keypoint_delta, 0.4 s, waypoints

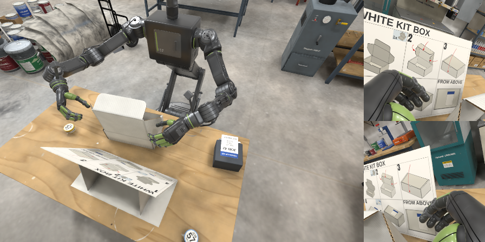R -428 571 511, 85 50 -20, -24 1 -97, 42, tips 15 18 124, 21 75 125, 4 76 125, -12 76 121, -27 78 110. L -102 567 403, -79 50 35, 41 0 91, 42, tips 15 -19 124, 21 -75 125, 4 -75 126, -12 -76 121, -27 -78 109. Base. Camera 767, 1 78 62, 100 -1 0

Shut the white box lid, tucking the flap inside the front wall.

R511500459499496527509500516t500500500i500501500m500501500r500500501l500500500 L510501508487498487499501482t500500500m500500500l500500500 B500500500
